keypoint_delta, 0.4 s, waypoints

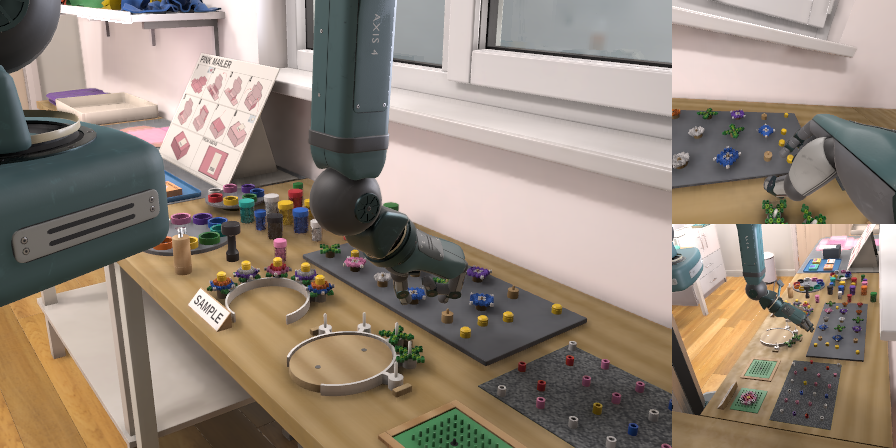R 114 392 814, -3 87 50, 100 0 6, 20, tips 15 22 125, 15 71 125, 6 43 74. Camera 1207, 0 34 94, 100 1 0

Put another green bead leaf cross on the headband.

R550507612491500494481500501t500500500i500500500m500500500
